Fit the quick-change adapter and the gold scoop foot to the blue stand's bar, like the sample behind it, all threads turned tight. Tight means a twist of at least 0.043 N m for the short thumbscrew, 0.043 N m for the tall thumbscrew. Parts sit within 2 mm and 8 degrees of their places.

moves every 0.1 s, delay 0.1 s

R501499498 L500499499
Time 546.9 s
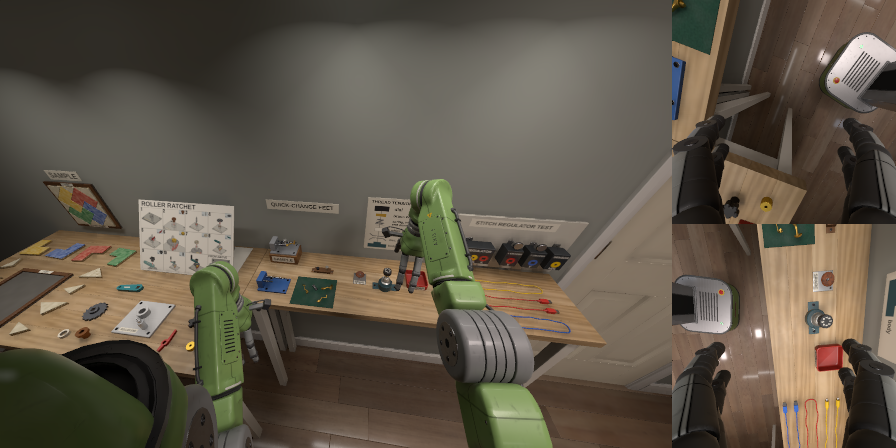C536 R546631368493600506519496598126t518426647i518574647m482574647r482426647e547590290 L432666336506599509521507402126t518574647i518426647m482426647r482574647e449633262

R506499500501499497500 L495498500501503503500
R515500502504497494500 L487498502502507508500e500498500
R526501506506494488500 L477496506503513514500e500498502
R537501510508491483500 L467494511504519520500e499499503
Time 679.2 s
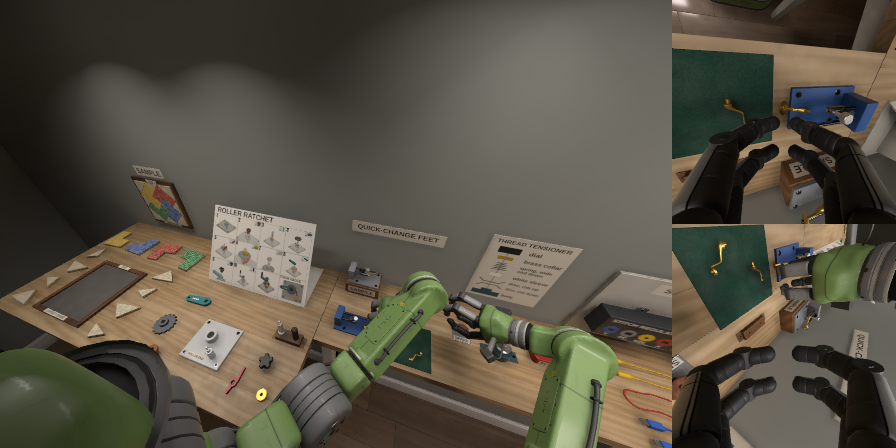C536 R573647342442548566452415519015t518484631i518516631m482516631r482484631e561636243 L528669348475592530409467525010t518513647i518487646m482487647r482513647e485625282

L497515500505500499500
R499499499 L498513500
L498510500
L498509500
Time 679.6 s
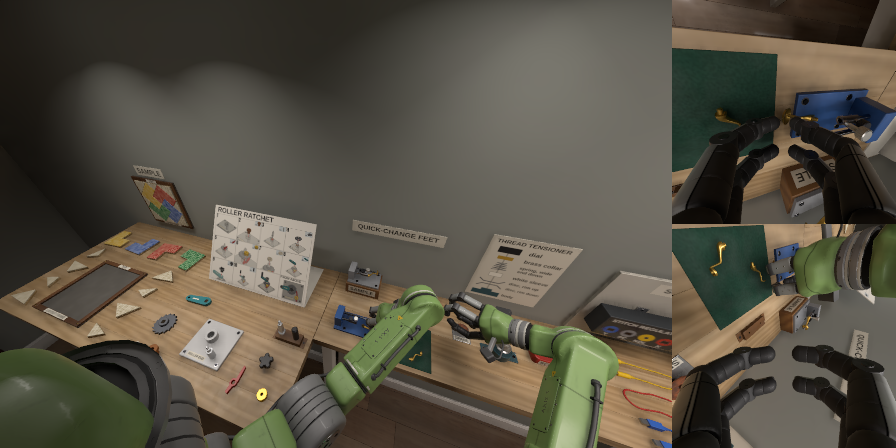C536 R573647342442548566451415519015t518484631i518516631m482516631r482484631e561636243 L528676348476590535409466524010t518513647i518487646m482487647r482513647e483630279

hold
Li500498501
Li500497502
Li500496502
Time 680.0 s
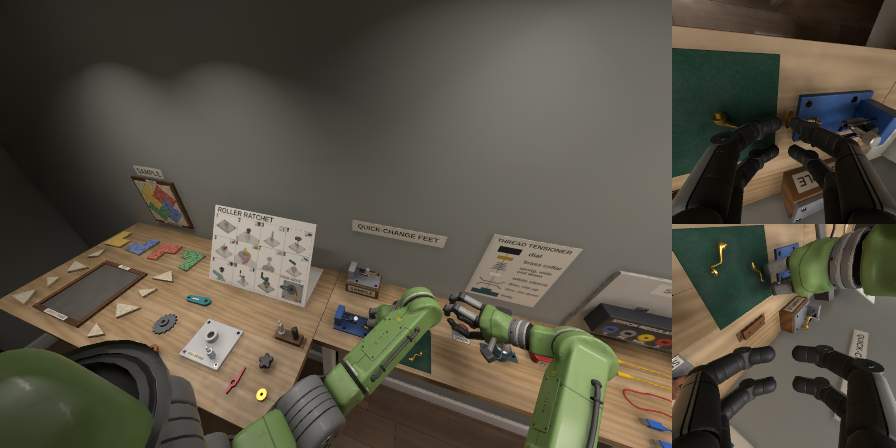C536 R573647342442548566452415519015t518484631i518516631m482516631r482484631e561636243 L528677348476590535409466524008t518513647i518490645m482487647r482513647e482631279

Lt500497500i500499502m500503500r500497500
L498502500t500495500i500502502m500505500r500494500
Lt500495500i500502501m500505500
Lt500495500i500503501m500505500r500494500
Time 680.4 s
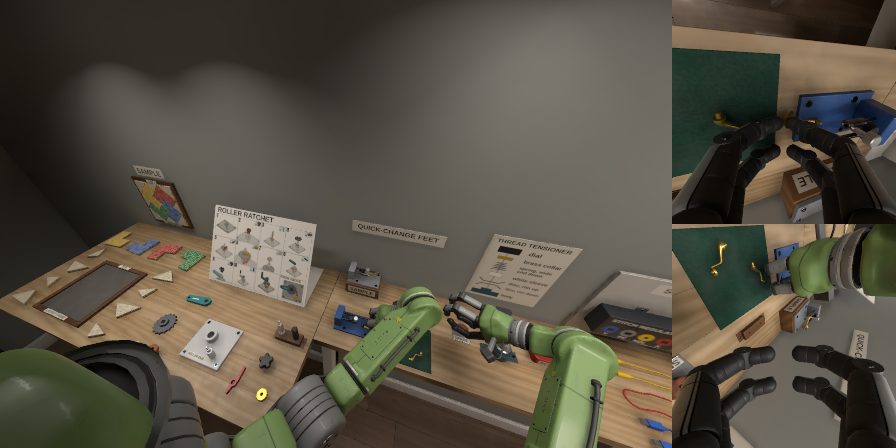C536 R573647342442548566452415519015t518484631i518516631m482516631r482484631e561636243 L528677348476590535409466524002t518510647i518492646m482490647r482510647e482631279

L499500499t500495500i500503501m500505500r500495500
L502496498t500498499i500501500m500503499r500496499
L504491497t500495497i500506497m500508496r500492496
L504484498500500499500t500496497m500506496r500494496
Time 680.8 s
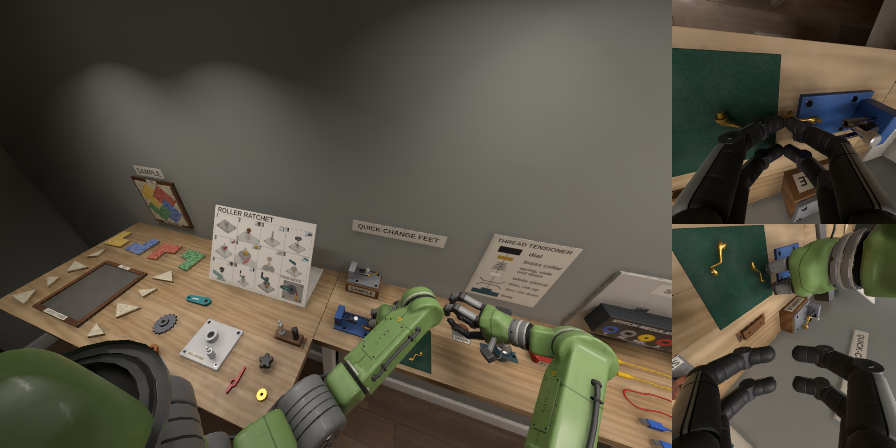C536 R573647342442548566451415520015t518484631i518516631m482516631r482484631e561636243 L528676348476590535409466524000t518508647i518493647m482493647r482506647e483630279

L502478499498498497500i500506498m500506498
L500478503493493493500t500496499r500494498
L498482506488489488500i500505499
L498487509484485484500i500505498
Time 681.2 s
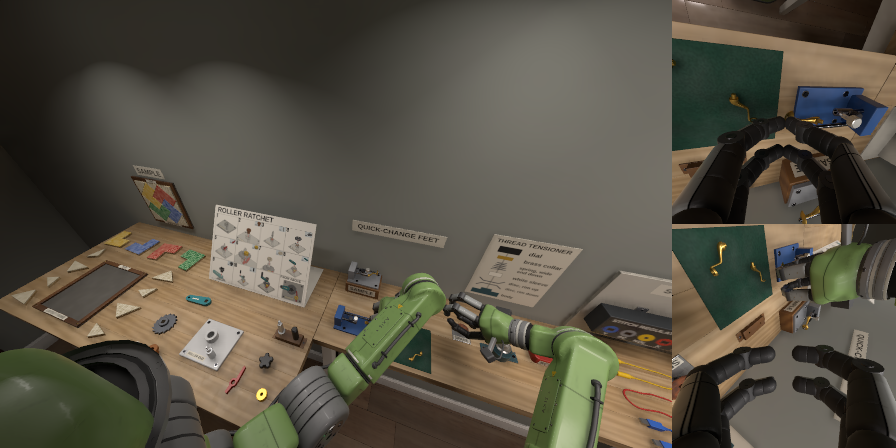C536 R573647342442548566452415519015t518484631i518516631m482516631r482484631e561636243 L530669348480594528406474520000t518507647i518494646m482494647r482506647e484626281

L498489509481482482500
L498491509479480480500
L498493508479480479500
L498495507479481479500
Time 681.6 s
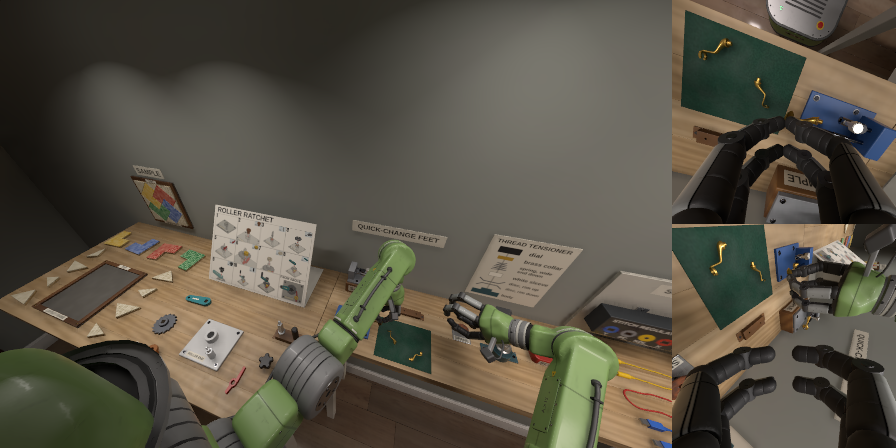C536 R573647341442548566452415520015t518484631i518516631m482516631r482484631e561636243 L530665351502600499400502497000t518507647i518494646m482493647r482506647e482617291

L498495506480481480500
L499496506480481480500t500495498i500506497m500507497r500493497
L499497505479481480500t500496498m500506497r500494497
L499497504479481480500t500495498m500507497r500493497
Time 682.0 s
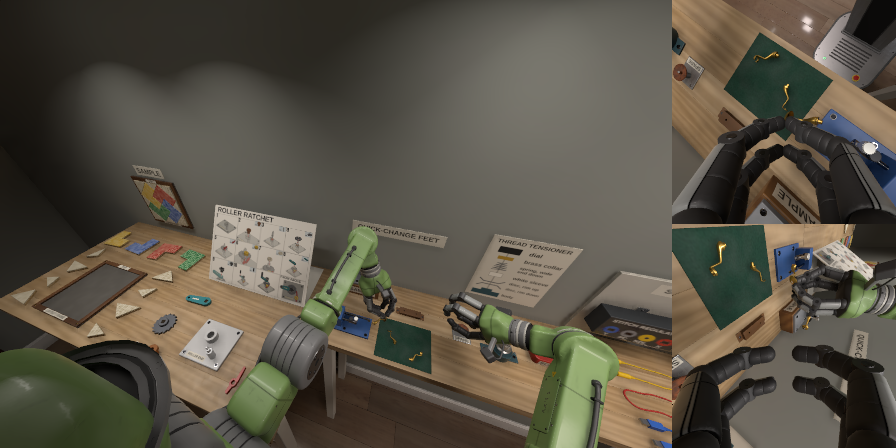C536 R573647341442548566451415519015t518484631i518516631m482516631r482484631e561636243 L531663353534591475409525466000t518507647i518494646m482493647r482506647e475612299

R498499499 L500497503480480480500t500496498i500505498m500506497r500494497
R493499497 L501498503480480479500t500495498i500506498r500493497e482511504
R487500495 L501498502480480479500t500496498i500505498r500494497
R479501492 L502498501480481480500t500495498i500506497
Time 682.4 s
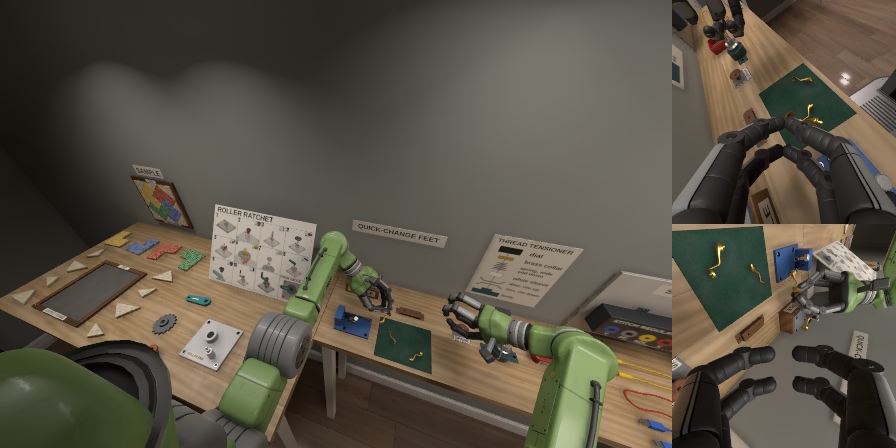C536 R571646341442548566451415520015t518484631i518516631m482516631r482484631e561636242 L532661355566567466432533434000t518507647i518494646m482493647r482506647e468613302

R471500490 L503497500480481480500t500496499i500505498
R464503489 L503498499481483481500t500496498i500506497
R461504491 L503498499484485484500t500495498i500507497m500507497r500493497
R464508498 L502498499488488488500i500506498
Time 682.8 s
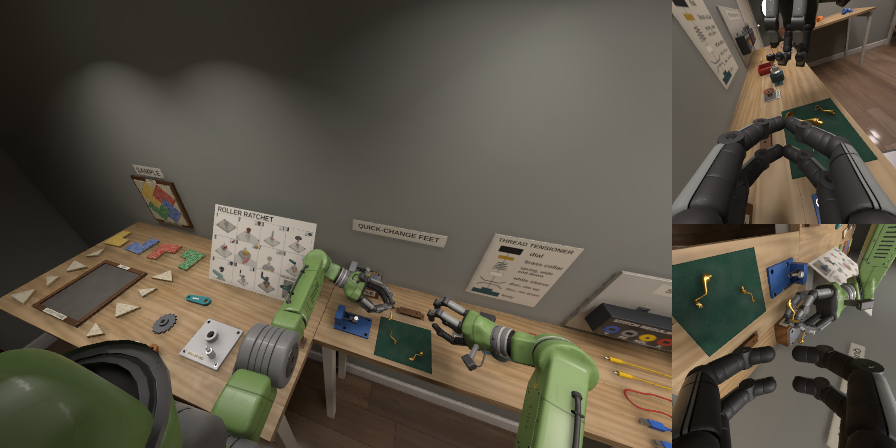C536 R559647337443548566451415520015t518484631i518516631m482516631r482484631e554638236 L535659356588537471460526412000t518507647i518494646m482493646r482506647e462619300

R470510506 L502499499492492492500t500496499i500505498m500506498r500494498
R478512511 L502499499496496496500
R484511514 L501500499
R488510513 L500500499500500499500t500496498
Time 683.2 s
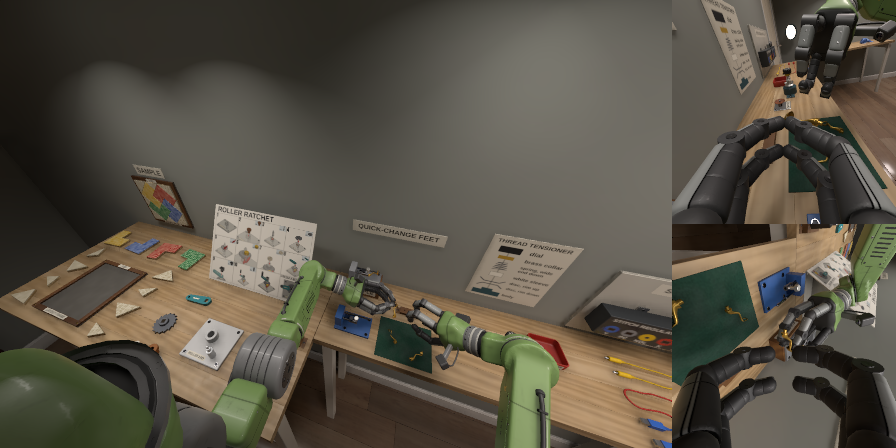C536 R548652341442548566451415520015t518484631i518516631m482516631r482484631e550641233 L536659356594526477472520406000t518507647i518494646m482493647r482506647e461622297

R491507510
R494503504
Le499510497
hold
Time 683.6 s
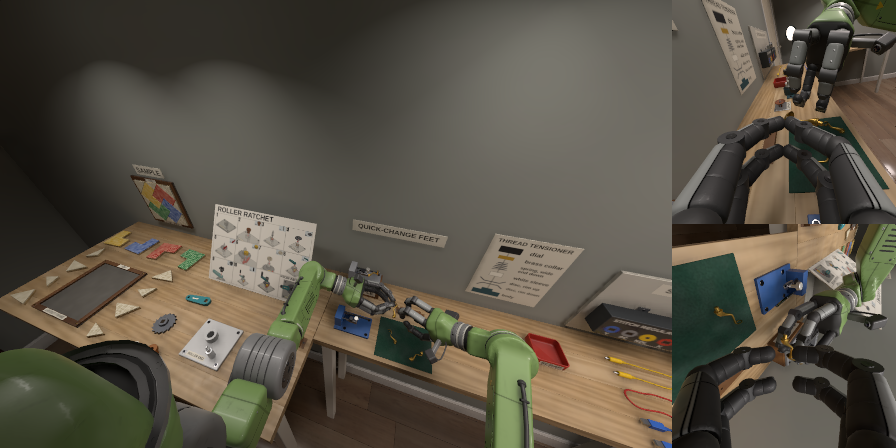C536 R544654344442548566451415520015t518484631i518516631m482516631r482484631e550641234 L536659356594525477472520406000t518507647i518494646m482493647r482506647e461623297

L500499499
hold
R500500500
Le499505498
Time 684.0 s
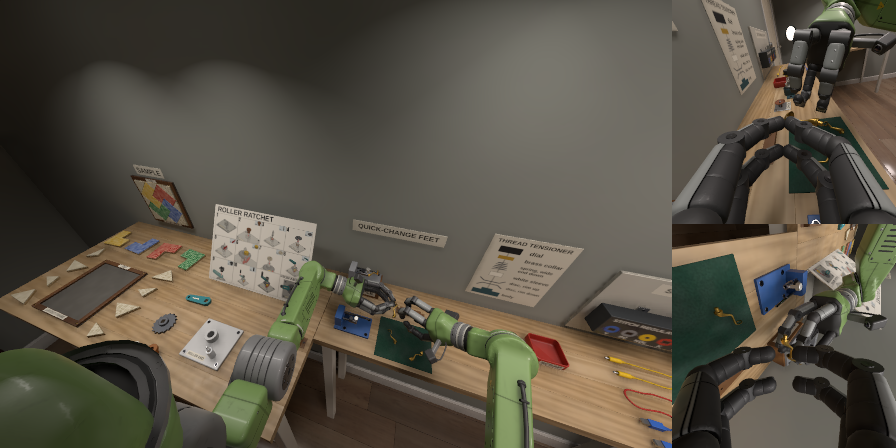C536 R545654344442548566451415520015t518484631i518516631m482516631r482484631e550641234 L536659356594525477472520406000t518507647i518494646m482493647r482506647e461624297

hold
hold
R496501502499503498500
R493503505497506497500
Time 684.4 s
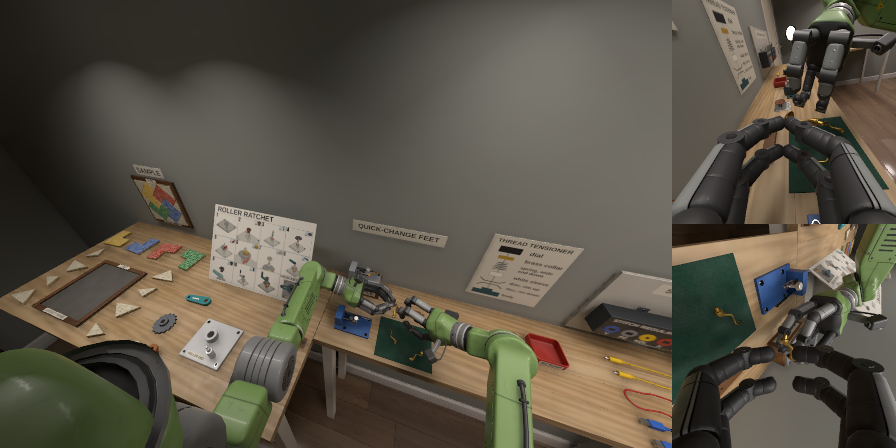C536 R545654344443548566451415520015t518484631i518516631m482516631r482484631e550642234 L536659356594525477472520406000t518507647i518494646m482493647r482506647e461625297

R491504507497506497500
R491505507498505498500
R493505507499503499500
R495505505
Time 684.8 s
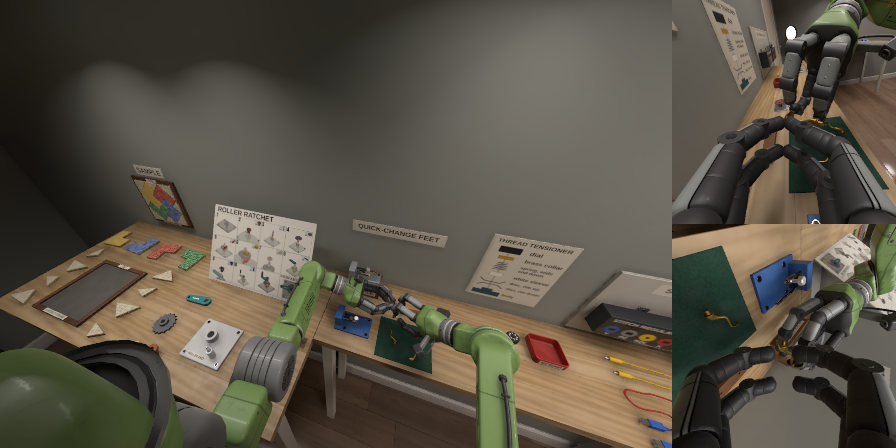C536 R541656348450553568450418527015t518484631i518516631m482516631r482484631e549642234 L536659356594525477472520406000t518507647i518494646m482493647r482506647e461625297

R497502503
hold
R500499499
hold
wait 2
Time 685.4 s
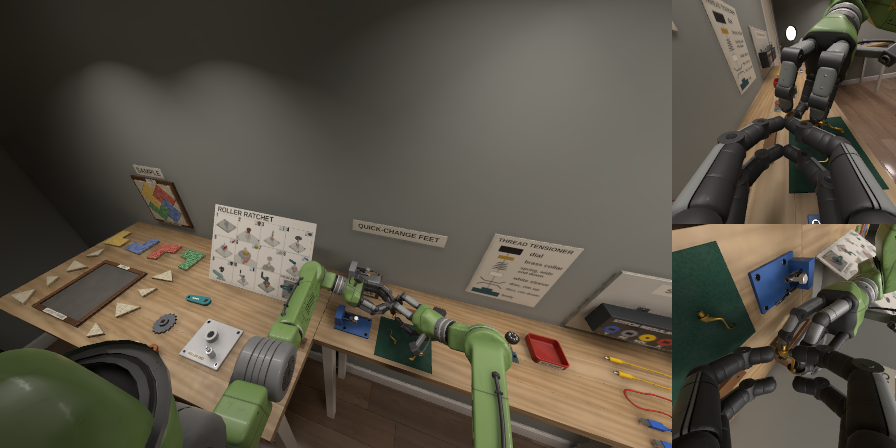C536 R540658349450553569450418527015t518484631i518516631m482516631r482484631e549642234 L536659356594525477472520406000t518507647i518494646m482493647r482506647e461625297

hold
R501499499
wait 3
Rt500505500i500495500m500495500r500505500
hold
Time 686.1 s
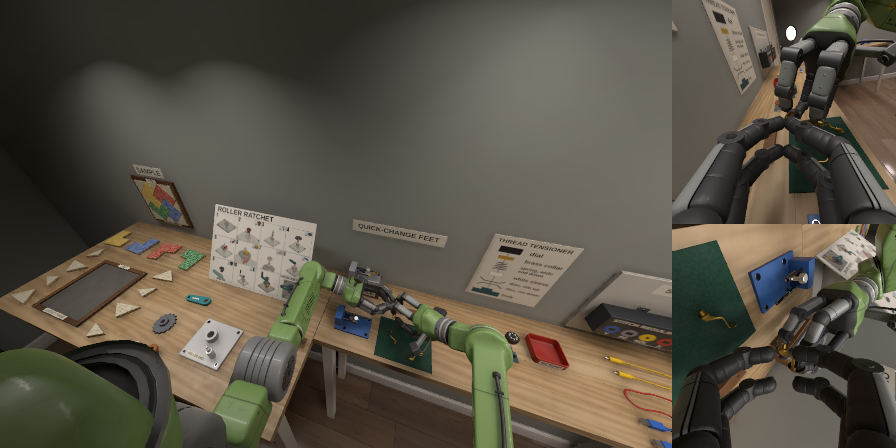C536 R541658349450553569450418527015t518484631i518516631m482516631r482484631e549642234 L536659356594525477472520406000t518507647i518494646m482493647r482506647e461625297

Ri500495500m500494500r500506500
Rt500503500i500495500m500494500r500506500
Rt500498500i500499500m500494500r500506500
Rm500494500r500506500
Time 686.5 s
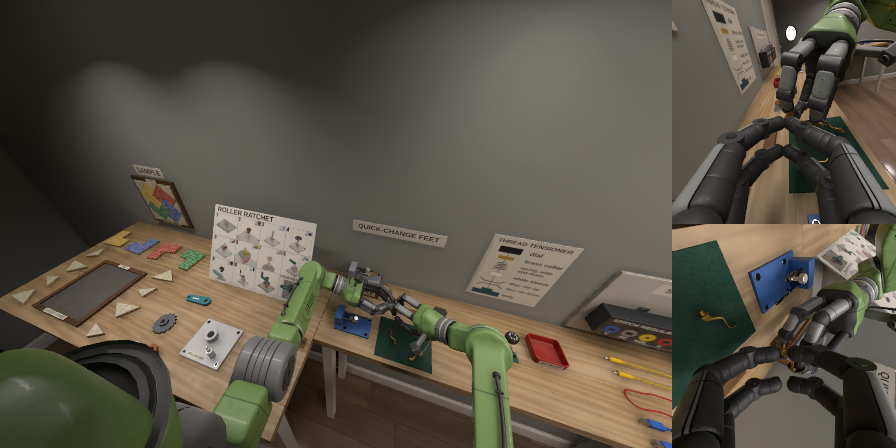C536 R541657349450553569450418527006t518489631i518511631m482509631r482491631e549642234 L536659356594525477472520406000t518507647i518494646m482493647r482506647e461625297

Rt500501498i500497498m500498498r500502498 Li500507497
Rt500505498i500493497m500496497r500504497
Ri500493497m500496496r500504496
hold
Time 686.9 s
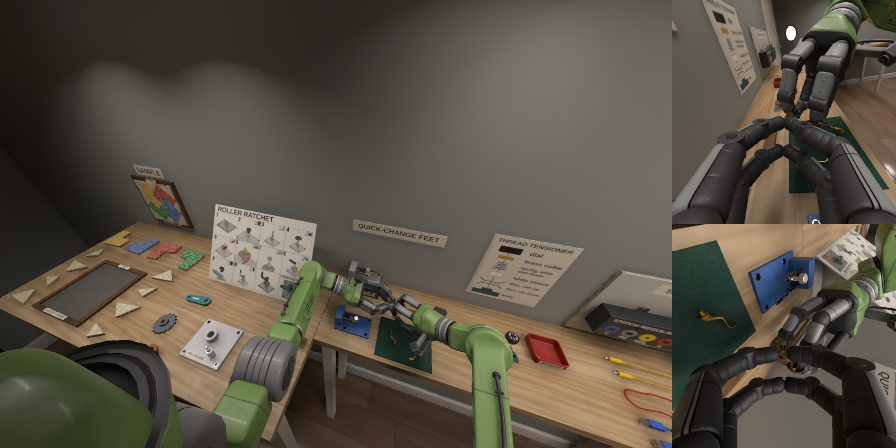C536 R541658349450553569450418527005t518489630i518510631m482506630r482493630e549642234 L536659356594525477472520406000t518507647i518494646m482493647r482506647e461625297

Rm500497498r500503498
Rt500503498i500497498m500498499r500502499 Li500503499
hold
Li500502499m500505498r500495498
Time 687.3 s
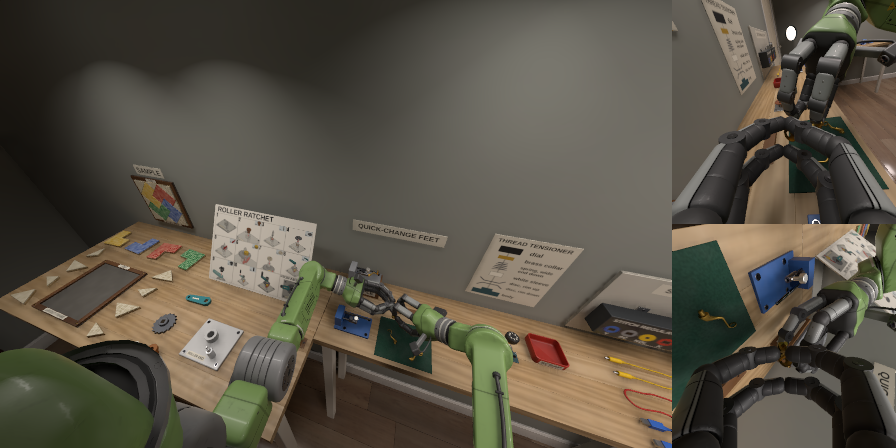C536 R541658349450553569450418527004t518489631i518509631m482506630r482494630e549642234 L536659356594525477472520406000t518506647i518495646m482493647r482506647e461625297

Rt500502499 Lt500500499i500500499m500502498r500499498
Lt500503499i500497500m500498499r500503499
Lt500503500i500496501m500496500r500504500
hold
hold
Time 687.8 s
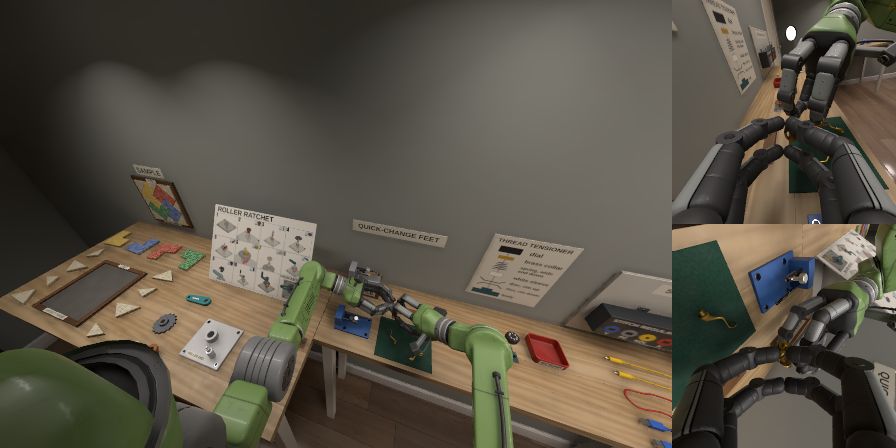C536 R541658349450553569450418527004t518489631i518509631m482506630r482494630e549642234 L536659356594525477472520406001t518509646i518492646m482492646r482508646e461625297

L497499499t500501500i500499500m500499500
L493497500
L488496502
L485495503
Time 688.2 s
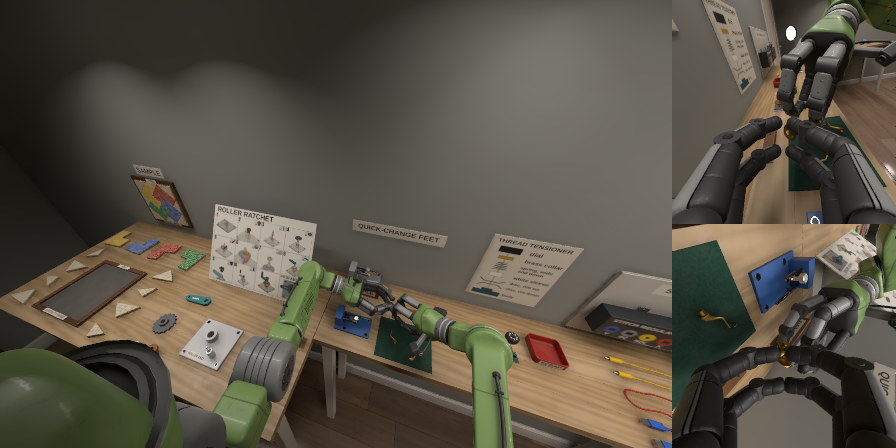C536 R541658349450553569450418527004t518489631i518509631m482506630r482494630e549642234 L534658356594525477472520406004t518510647i518490647m482490646r482510647e460624297

L479494503502501501500
L472491502505502501500
L468487498512505502500
L467485493521509504500
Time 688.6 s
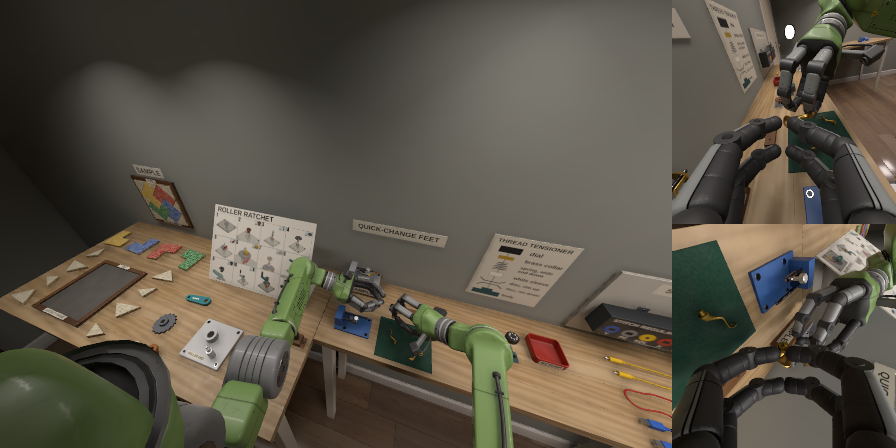C536 R541658349450553569450418527004t518489631i518509631m482506630r482494630e549642234 L526656358594527477471523407004t518510646i518490647m482490646r482510647e457623297

L468483488528512506500
L469483486530513506500
R499500498499503500500 L470482485531514506500
R497503498497507500500 L470483485530514506500
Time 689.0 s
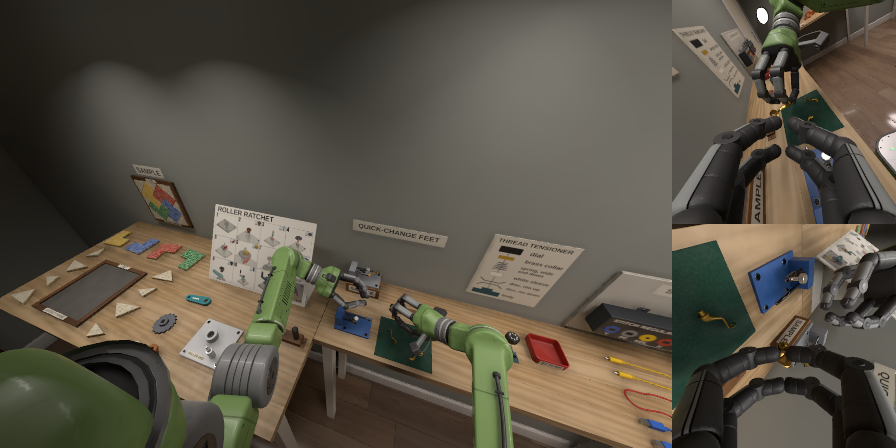C536 R541658349450553569450418527004t518489631i518509631m482506630r482494630e549642234 L512650354588541476456550425004t518510646i518490647m482490646r482510647e453621292

R493506497494512500500 L470483485530514507500
R489509496491518500500 L469483485530514507500
R486512494488523501500 L469482486529515508500
R484514493486528501500 L469484488529515509500
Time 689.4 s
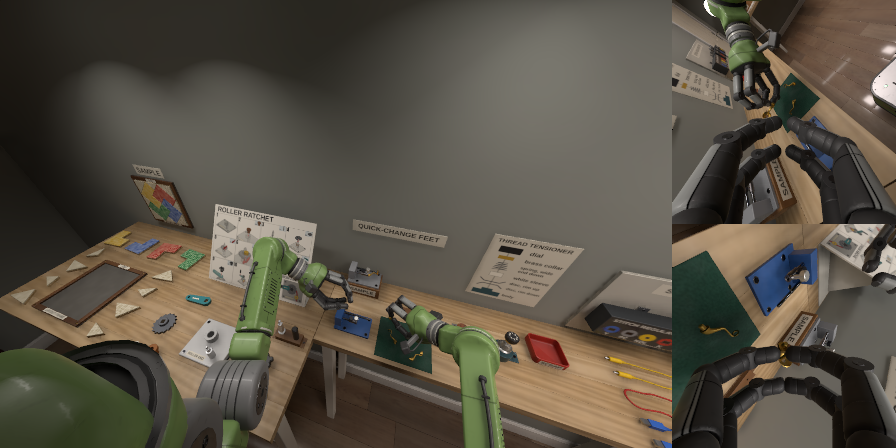C536 R538660348461559571456421542004t518489631i518509630m482506630r482494630e547642230 L499643349579558482440570462004t518510646i518490647m482490646r482510647e451619283

R482515493484530500500 L468485492529514510500
R481514494484531500500 L467487495528514512500
R482514494485530501500 L467490501527515514500
R483513495487527501500t500503498i500496499r500503499 L468494509526515515500
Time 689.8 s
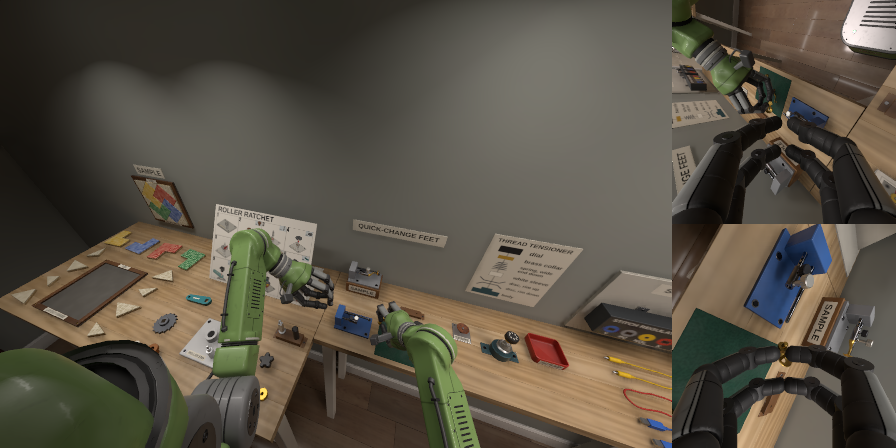C536 R532667346489574567479433571004t518489631i518509630m482506630r482494630e545639230 L486638346568573495427568504004t518510646i518490647m482490646r482510647e450619277

R483512498490520500500t500504498m500497499 L470498518525514517500
R483510501494512500500i500495498m500496498r500504498 L472503526524513519500
R484508503 L476506530522512519500
R487504504t500502499i500496498m500498499r500502499 L481508530520511517500
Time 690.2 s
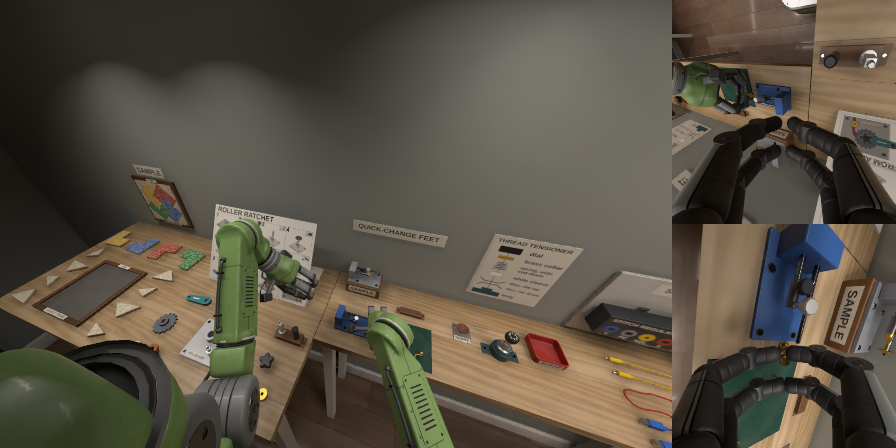C536 R525672345507582556502443582004t518490630i518510632m482506630r482494630e541636237 L473638354550586512418542540004t518510646i518490647m482490646r482510647e449623280

R492501503500501500500 L486507526516508514500e501510509
R496499501e498499504 L490505519512506510500e502502503
L494503511507503507500e501501501
L498502503503501503500
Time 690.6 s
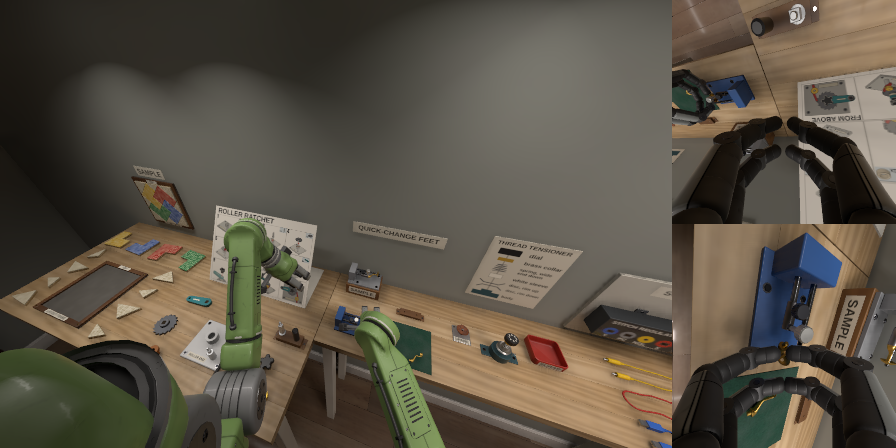C536 R521675347509583556504444583004t518490631i518510631m482506630r482494630e540637239 L465642365535590527419514557004t518510646i518490647m482490646r482510647e449629284

hold
hold
hold
hold
hold
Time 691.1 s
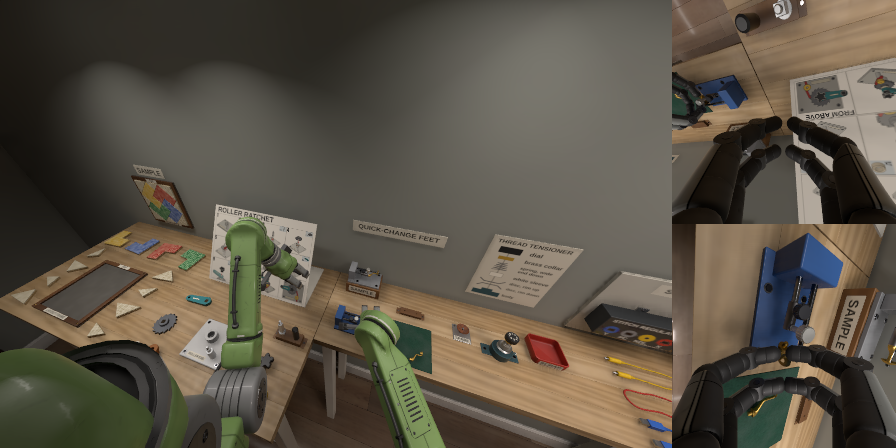C536 R521674347508583555504444583004t518490631i518510631m482506630r482494630e540637240 L465642366532590529419511558004t518510646i518490647m482490646r482510647e449629285

L502499498
hold
L502499498
hold
hold
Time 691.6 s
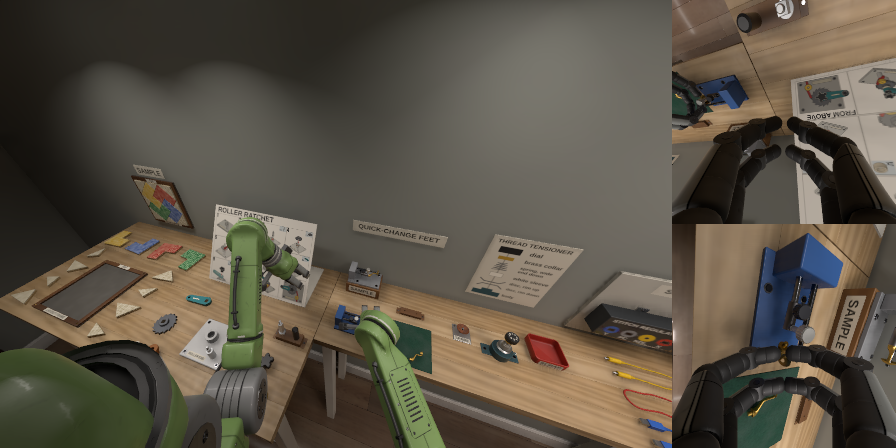C536 R521674347508583555504444583004t518490631i518510631m482506630r482494630e540637240 L465642366532590529419511558004t518510646i518490647m482490646r482510647e449629285

R505498498 Lt500502500i500497500m500498500r500503500
R510497496500499500500 L501499499t500503500m500497500
R514496495501497499500 L504500499497498499500r500503500
R514494496503495497500 L508500499493495497500
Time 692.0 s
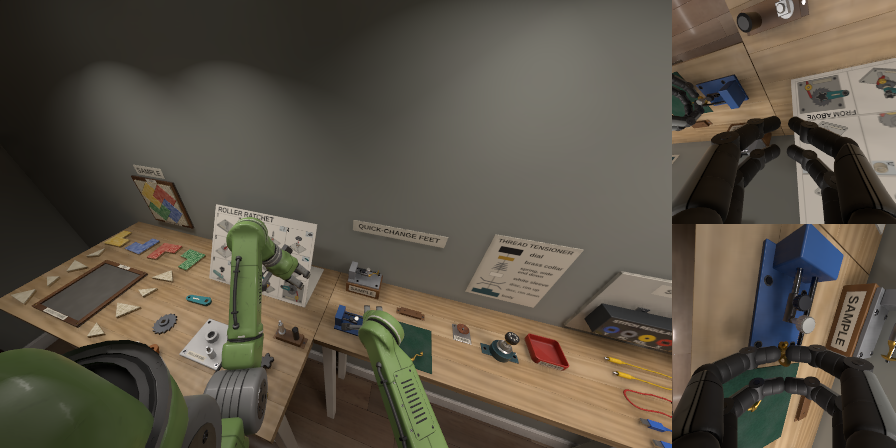C536 R524673346508583556503444583004t518490631i518510631m482506630r482494630e540637239 L465642366533590529419511558009t518513647i518488647m482488646r482512647e450629285

R513492498506490493500 L513500500488491495500
R513490499508486488500 L518501501484488493500
R513488500511481485500 L523502501480485491500
R513486501512478483500 L525503500477483490500
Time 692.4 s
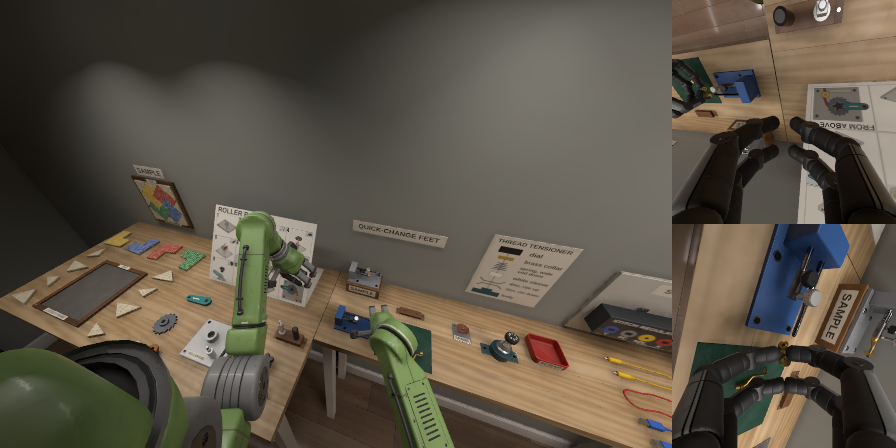C536 R529670346508576564483438576004t518490631i518510631m482506630r482494630e542638234 L471643367537592516414527542010t518513647i518487647m482487646r482513647e450623288

R513485501513477482500 L526503499475482490500
R513486500513476482500 L526504499475482490500
R513486500513476482500 L526505498475481489500
R512486500513476482500 L526506498475481489500
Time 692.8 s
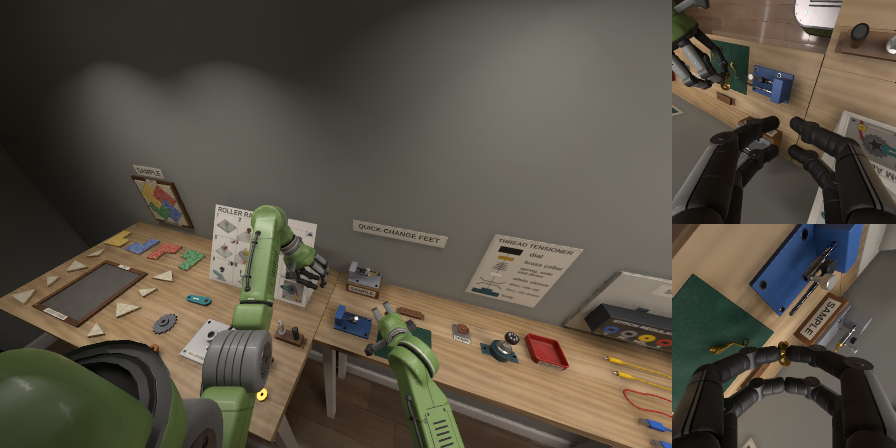C536 R534664347501563578445435553004t518490631i518510631m482506630r482494630e545641225 L482644366548587495413549506010t518513647i518487647m482487646r482513647e452613295

R511485500513476482500 L526506497475481489500
R511485499513477482500 L526506496475482489500
R510488498512479484500 L527506495476482489500
R509490498511482486500e499502497 L527506495475481489500e501510505
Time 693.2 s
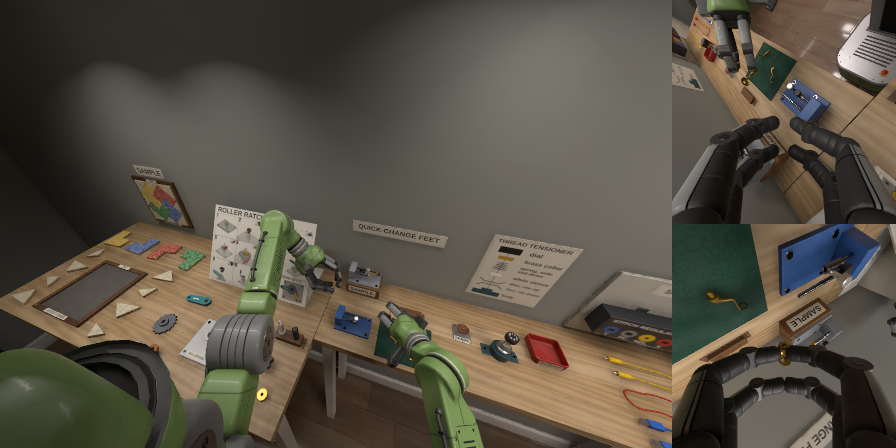C536 R538658348488549586418446519004t518490631i518510631m482506630r482494630e545643218 L494647365564574480425556464010t518513647i518487647m482487646r482513647e452608300

R507492499508486490500t500503498i500495497m500497498r500503498 L527505494475481489500
R504494499505491493500m500497499r500503499 L528506493475481489500
R502496499503495496500m500496499r500504499 L530506492475482489500
Rt500502500i500498499m500496498r500504498 L531507492476482490500
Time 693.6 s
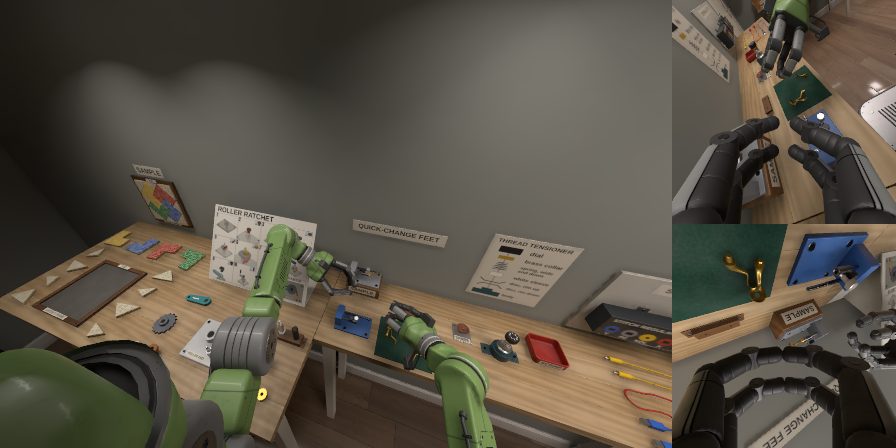C536 R540654347478542588410456499000t518492629i518506629m482506630r482494630e544643217 L506648363580555476448545428010t518513647i518487647m482487646r482513647e453611301

Ri500497499m500495498r500505498 L533508491480485491500
Rm500495497r500505497 L534509490485488493500
Rt500502499i500496498 L531510491491493496500
Rt500501500i500498500m500497499r500503499 L527510493496497498500
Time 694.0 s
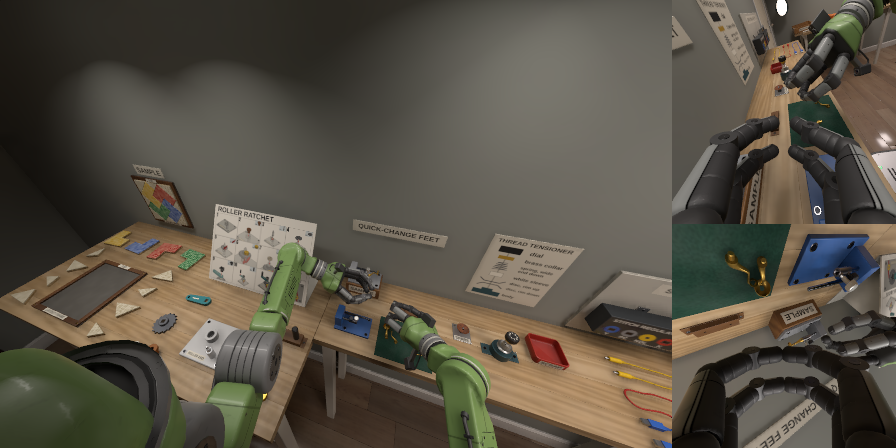C536 R540654348478542588410457498000t518493630i518506629m482506630r482494630e544644217 L520651360590539480468528409010t518513647i518487647m482487646r482513647e455616296

L522508495500499499500
L517506496
Ri500498499r500503498 L509503497
hold
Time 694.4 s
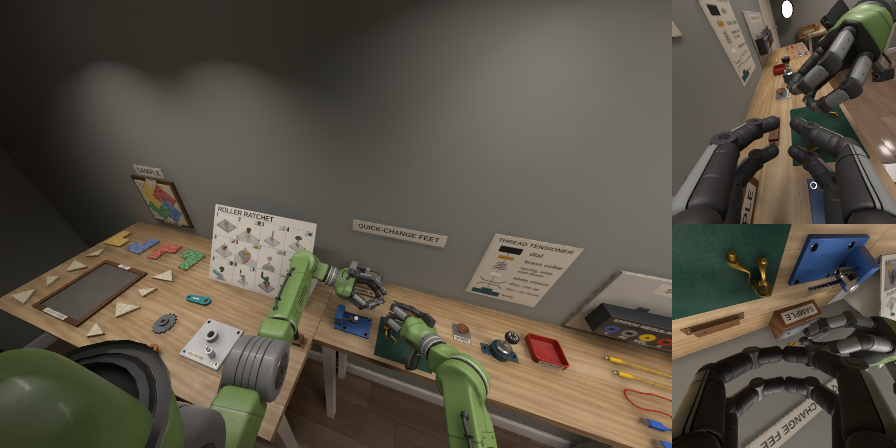C536 R540654348478542588410457498000t518492630i518506630m482506631r482494631e544644217 L528655358591538481469527409010t518513647i518487647m482487646r482513647e458619295

hold
hold
R505496500m500497498
R511493502t500500499i500500499m500499499r500501499
R519488505t500496500i500505500m500505500r500495500
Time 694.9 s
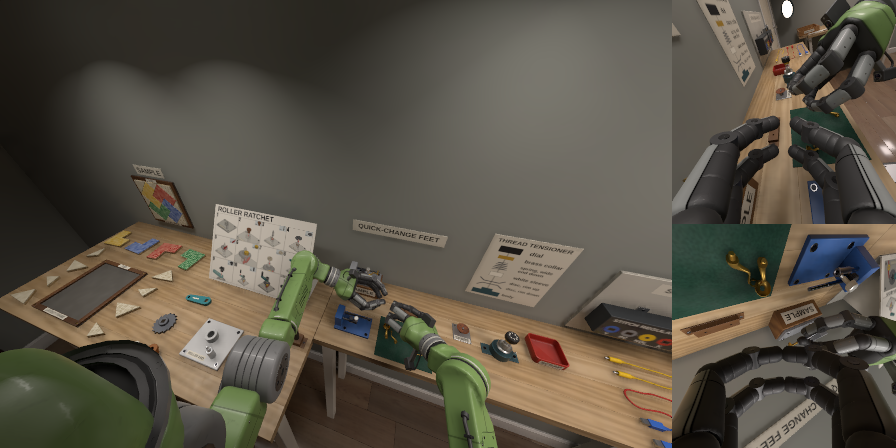C536 R541654348478542588410457498000t518492630i518506630m482506631r482494630e544644218 L528655358591538481470527409010t518513647i518487647m482487646r482513647e459619295

R526485506500500501500t500493500i500509500m500510500r500490500 L500499499500500501500
R535482505497500505500t500493501i500509501m500510500r500490500 L500498498500499504500e501501498
R541483502493499510500m500507500r500493500 L501497497500499509500e502503495
R540486496489498517500m500503500 L502495496499498517500
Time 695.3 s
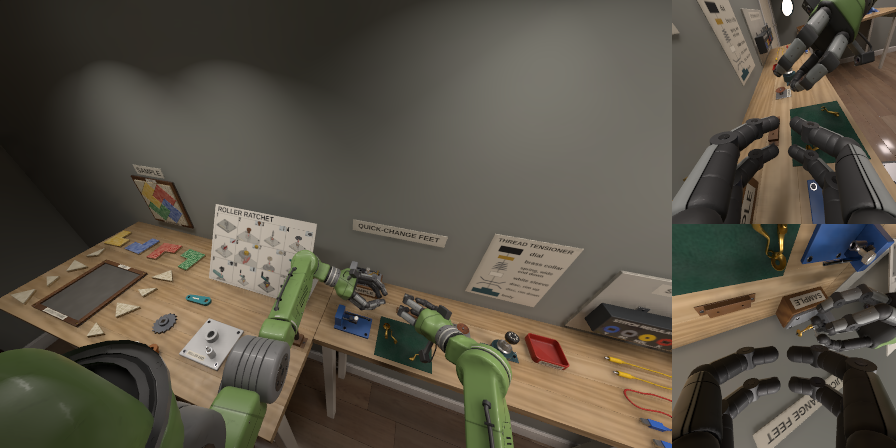C536 R551649350476543587411454498010t518486630i518512630m482514630r482486630e545643224 L528655358590540481469526408010t518513647i518487647m482487646r482513647e459619294

R536493490486497522500 L502493496499496523500
R530498486484497524500i500501500m500499500r500501500e513493517 L503491494499495528500e512484497
R525500485484497524500r500501500e512497513 L504490493499495532500e517485501
R520501487486497522500e513498513 L505489494499495534500e523485507
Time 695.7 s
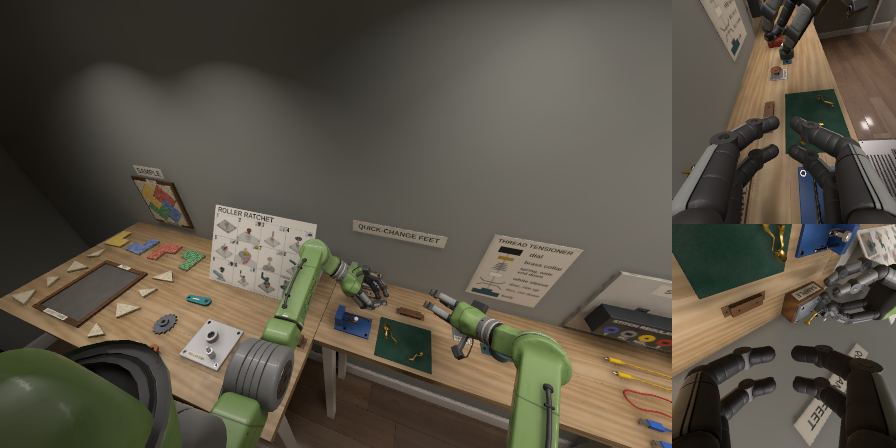C536 R566646347460549578428431506015t518484631i518515631m482517630r482483630e552638235 L529654356575565484468515407010t518513647i518487647m482487646r482513647e461617291

R517501490488497518500e513498511 L505490495499495535500e528480512
R512501492490497513500 L506493495499495535500
R508500495493498509500 L506497494499494534500
R503500497496499505500 L506505494499495531500e536483514
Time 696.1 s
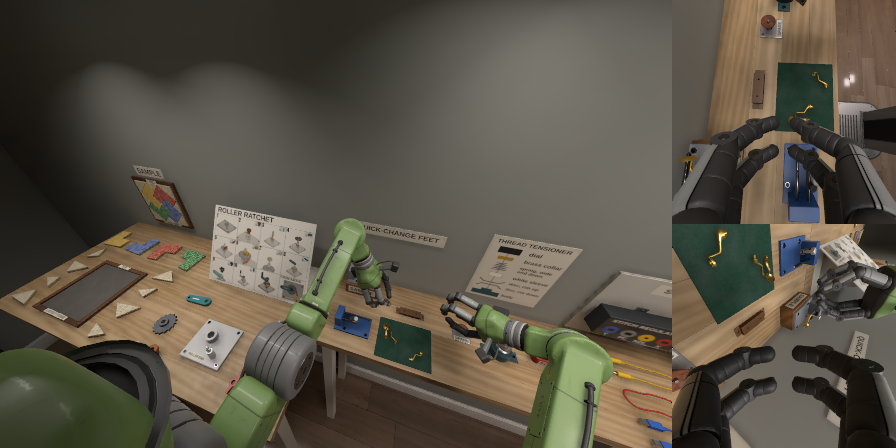C536 R572647342445548568448417517015t518484631i518516631m482516630r482484630e560636241 L530652355536592487471498404010t518513647i518487647m482487646r482513647e472609295

Re501488500 L506512494499496527500e535495513
L503522495499497518500e523508508
L501527496e510513502
Re500500500 L498530497500499502500e501518499
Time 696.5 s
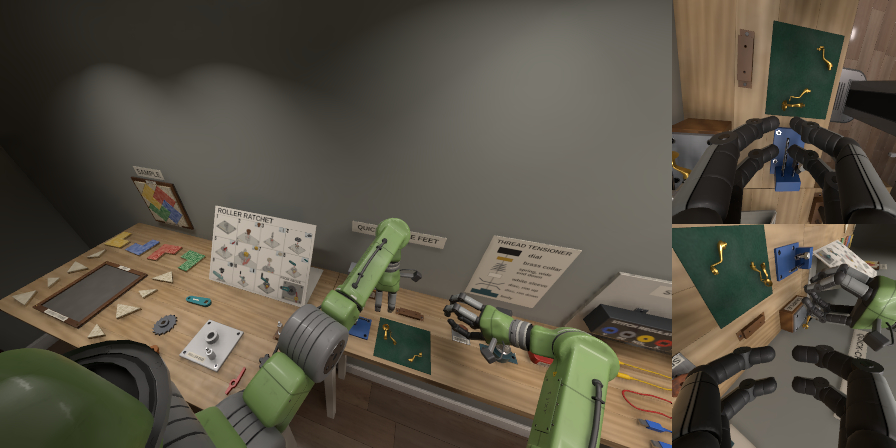C536 R573647341442548566451415519015t518484631i518516631m482516630r482484630e560634242 L531657353500599487480487403010t518513647i518487647m482487646r482513647e484606299

L498519499
L498510499
hold
hold
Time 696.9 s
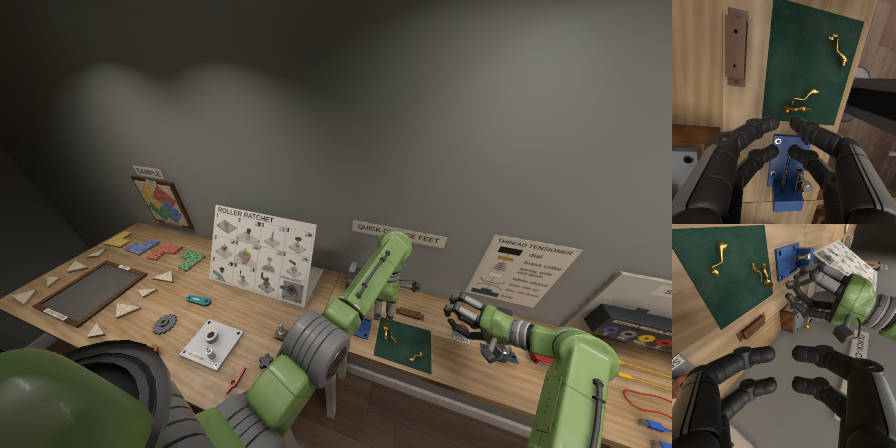C536 R573647341442548566451415520015t518484631i518516631m482516630r482484630e561633242 L531666352498599487481487403010t518513647i518487647m482487646r482513647e485610299

hold
L499500499
hold
R498499499
hold
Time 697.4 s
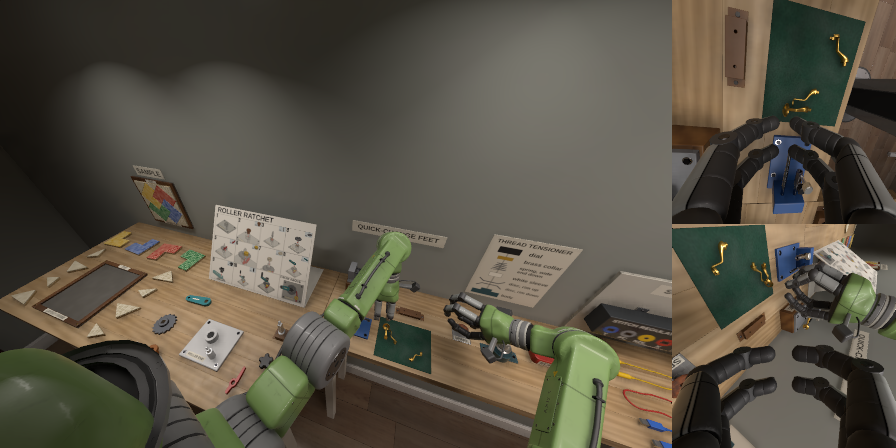C536 R573647341442548566451415520015t518484631i518516631m482516630r482484630e561633242 L531666352499599487481487403010t518513647i518487647m482487646r482513647e485610299

hold
hold
L499504499t500498499i500503499m500502499r500497499
L498510498501499499500t500495498i500508497m500507497r500492497
L498516497501498499500t500499500i500502499m500501500r500498499
